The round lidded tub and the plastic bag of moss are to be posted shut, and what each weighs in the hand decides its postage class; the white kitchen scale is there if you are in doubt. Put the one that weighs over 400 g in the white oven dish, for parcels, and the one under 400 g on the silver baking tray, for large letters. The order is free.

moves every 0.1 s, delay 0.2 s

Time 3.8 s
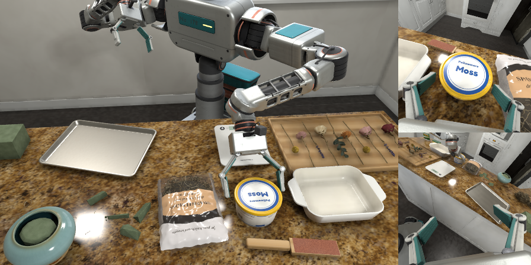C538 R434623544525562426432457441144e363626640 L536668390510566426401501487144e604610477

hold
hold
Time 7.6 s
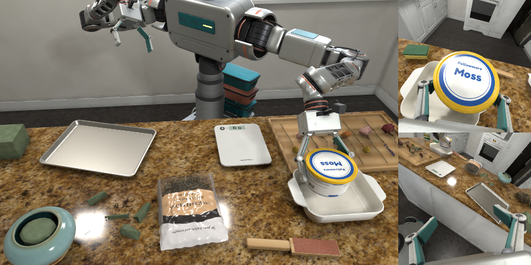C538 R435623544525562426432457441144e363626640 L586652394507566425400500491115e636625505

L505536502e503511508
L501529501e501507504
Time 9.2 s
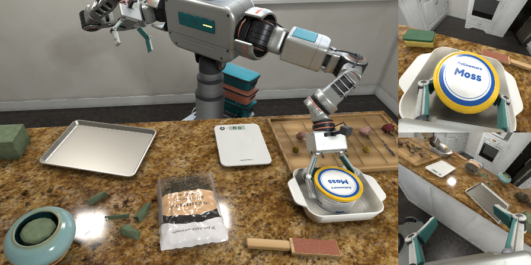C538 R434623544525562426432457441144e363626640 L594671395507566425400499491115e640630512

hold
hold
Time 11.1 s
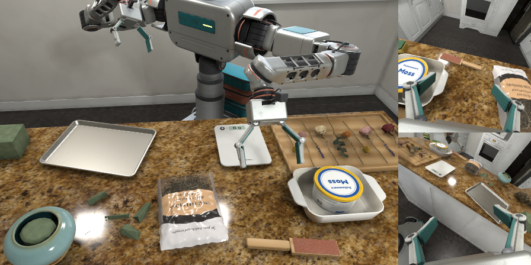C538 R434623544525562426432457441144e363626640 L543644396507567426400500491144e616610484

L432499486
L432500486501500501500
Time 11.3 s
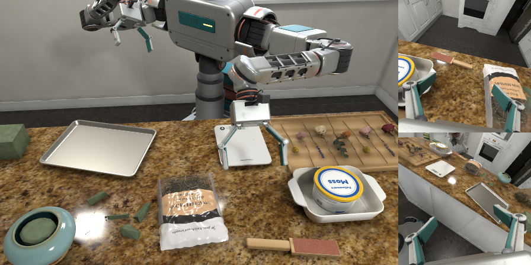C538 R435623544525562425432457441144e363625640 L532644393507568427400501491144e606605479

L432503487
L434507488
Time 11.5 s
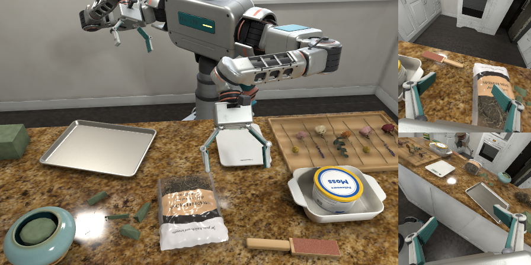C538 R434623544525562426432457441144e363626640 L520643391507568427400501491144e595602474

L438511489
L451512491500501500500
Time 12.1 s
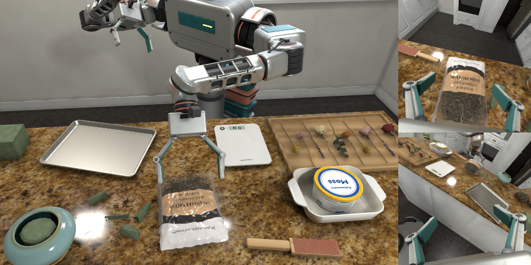C538 R434623544525562426432457441144e363626640 L492648386507569428400501491144e565601468

hold
hold
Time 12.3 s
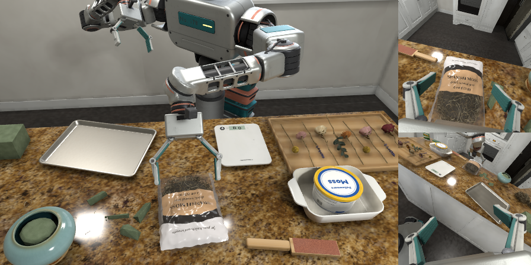C538 R434623544525562426432457441144e363626640 L490648385507569428400501491144e563601468

L500500500
L500502499
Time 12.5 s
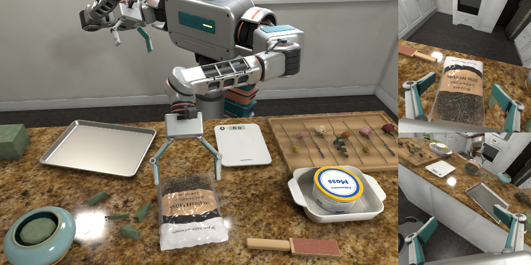C538 R434623544525562426432457441144e363626640 L490648385506569428400500492144e563601468

L501510495
L501521490
L501532485
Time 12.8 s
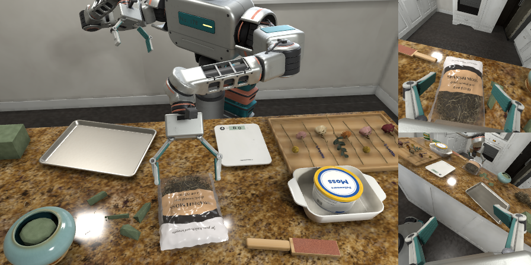C538 R434623544525562426432457441144e363626640 L490648385506569428400500492144e563601468

L500538483
L500540486
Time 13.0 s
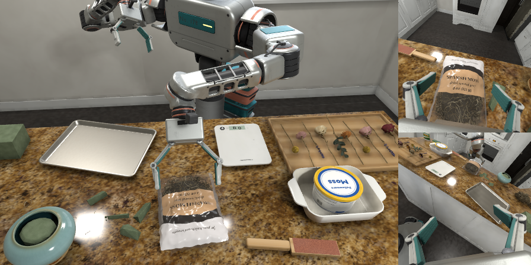C538 R434623544525562426432457441144e363626640 L491652383506569428400500492144e562603468

L500537491e496516499
L500532496e498510500
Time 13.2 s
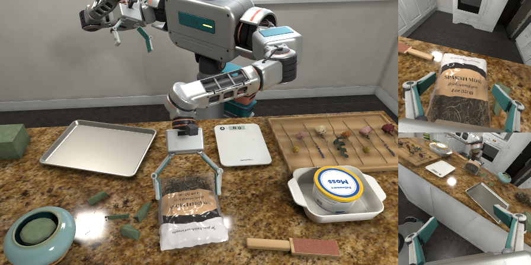C538 R434623544525562426432457441144e363626640 L491659380507569428400501491144e561606467

L500526499500501501490e499503500
L501521500500500501490e499501500
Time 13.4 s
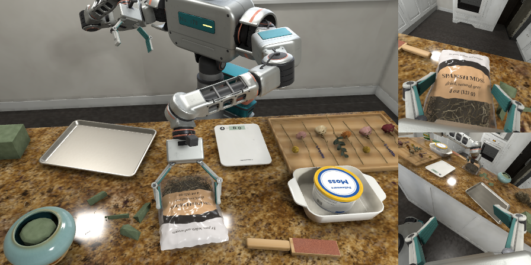C538 R435623544525562426432457441144e363626640 L491665379506569428400500492144e560610467

L501518499501500501490
L500513499
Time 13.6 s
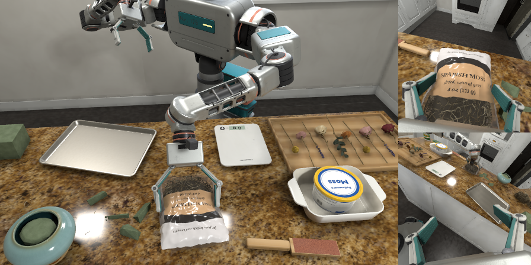C538 R435623544525562425432456441144e363625640 L490667379506568427400500492144e559610467

L500511499502500502490
L501509499501500502490
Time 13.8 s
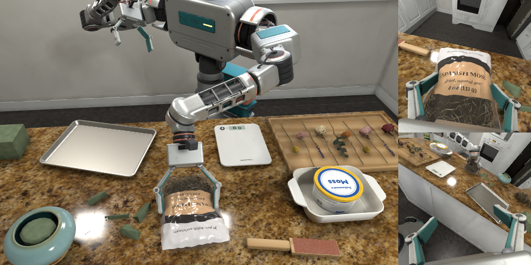C538 R435623545525562425432456441144e363626640 L491668379507568427400502492137e558609467

L501509498501500502490
L501507497501500502490
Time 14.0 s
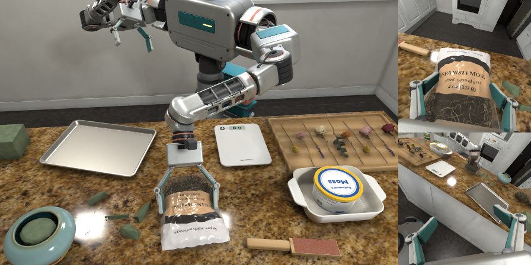C538 R435623544525562425432457441144e363626640 L490667379507568427400502492131e558609467

L501507497501500502490
L501507497501500502490
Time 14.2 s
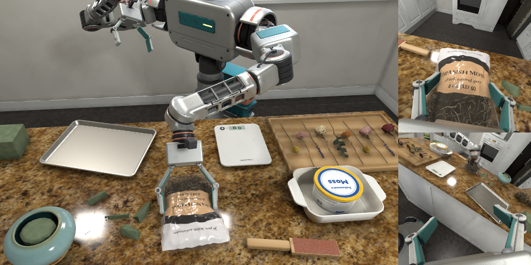C538 R435623544525562425432457441144e363626640 L490667379507568427400502492125e558608467

L501509498501500502490
L501509498501500502490
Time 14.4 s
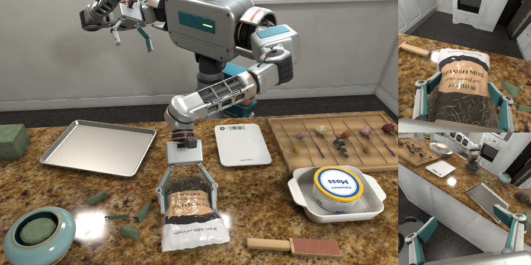C538 R435623544525562425432457441144e363626640 L490666379507568427400502492120e558608467

L501510498501500502490
L501510497501500502490
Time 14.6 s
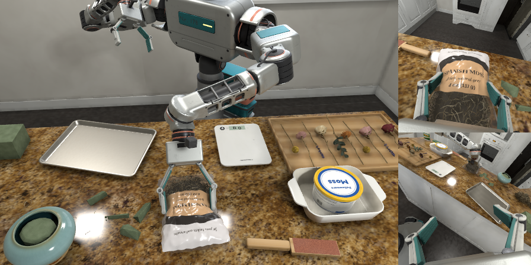C538 R435623544525562425432457441144e363626640 L490666379507568427400502492115e558608467

L501511497501500502490
L501510497501501502490
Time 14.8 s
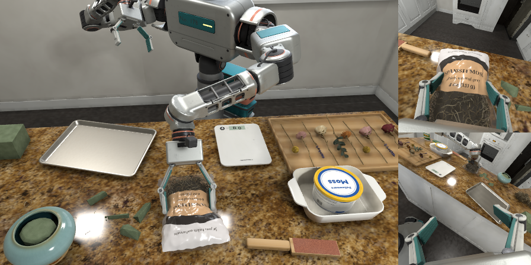C538 R435623544525562425432457441144e363626640 L490666379507568427400501491111e558608467

L501504498501501501490
L501496498501500501490
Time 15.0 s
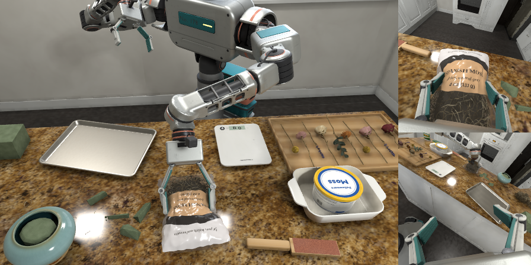C538 R435623544525562425432457441144e363626640 L490666379507568427400501491108e558608467

L501488498501500502490
L500479498500500502490
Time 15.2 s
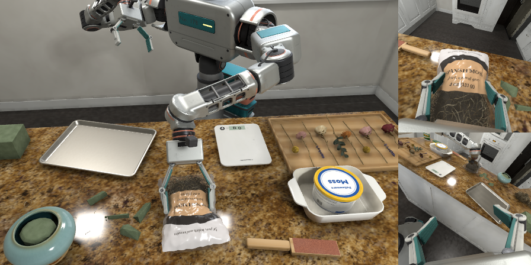C538 R435623544525562425432457441144e363626640 L491665379507569428400501492105e559608467

L500467498500500502490
L500457499500500501490
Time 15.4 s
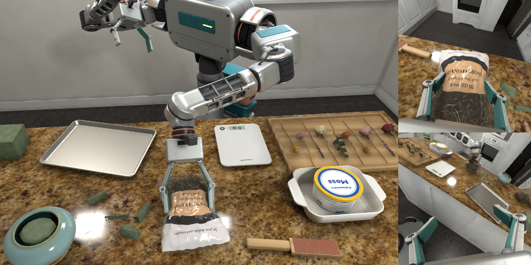C538 R434623544525562426432457441144e363626640 L491663379507569428400501492101e559607467

L500457500500500501490
L500466501500500500490
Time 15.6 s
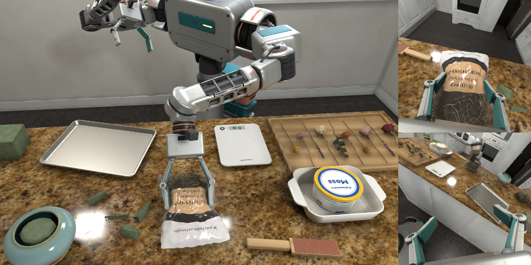C538 R435623544525562426432457441144e363626640 L491657378506569428400500492097e559605467

L500481500500500500490
L500492500500500500490
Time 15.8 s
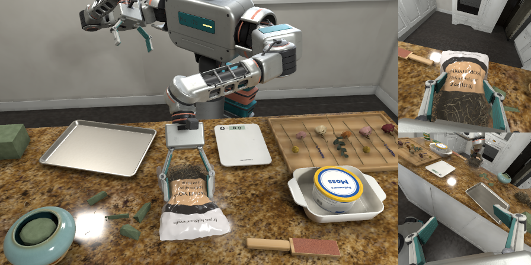C538 R435623544525562425432457441144e363625640 L491650379506569428400500492095e560601468

L500498500500500500490
L500500500500500500490
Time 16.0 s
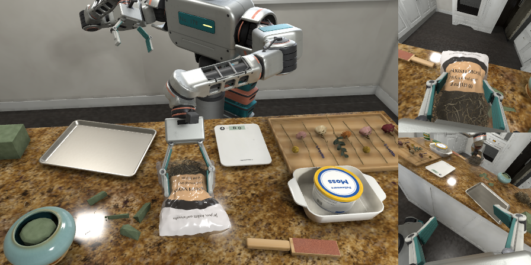C538 R435623544525562425432457441144e363626640 L491646379506569428400500492092e560599468

L500500500500500500490
L498500502500500500490
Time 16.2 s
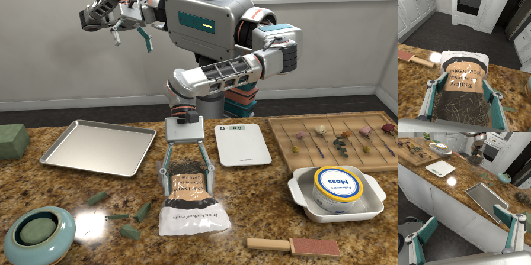C538 R434623544525562426432457441144e363626640 L491646379506569428400500492090e560599468

L491501509500501500490
L481501518500503500500
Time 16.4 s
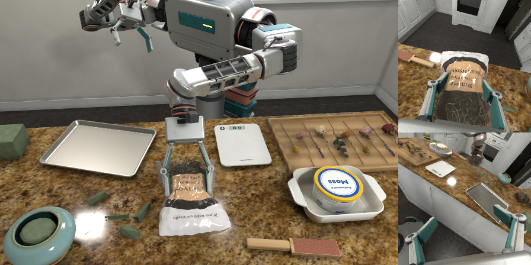C538 R435623544525562426432457441144e363626640 L491646379506569428400500492088e560599468

L468501530500504500500
L458501539500505499500
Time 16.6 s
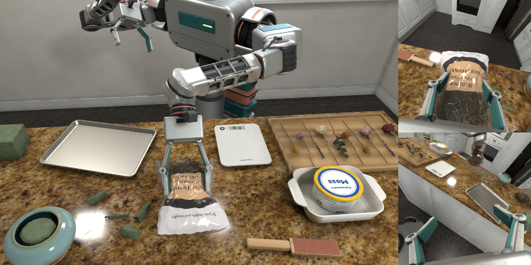C538 R435623544525562426432457441144e363626640 L489646380505569428400500492087e560599468

L452501544500506499500
L451502546500507499500
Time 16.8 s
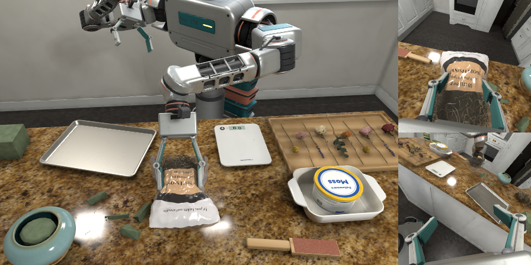C538 R435623544525562426432457441144e363626640 L483646385503569428400499495087e559598468

L451502546501507500500
L450502547501507500490
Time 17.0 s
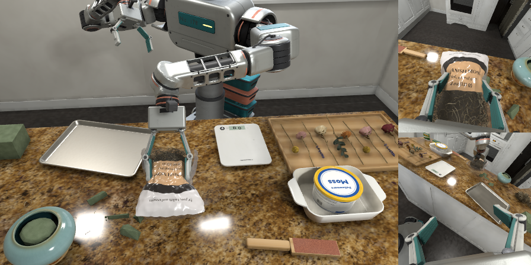C538 R434623544525562426432457441144e363626640 L475647393501569428400500499087e555597469

L449501547501506500500e468487509
L449502547500506500500e465485511
